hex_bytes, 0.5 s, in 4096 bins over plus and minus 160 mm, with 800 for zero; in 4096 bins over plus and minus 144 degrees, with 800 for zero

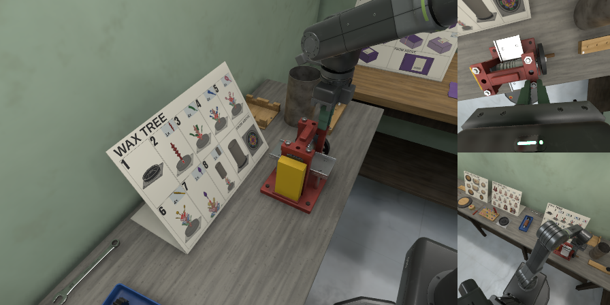R 218 447 560, 0 100 -1, 63 1 78, 12. Camera 626, -3 69 72, 100 5 0

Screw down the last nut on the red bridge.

8007FF800800800800C0E
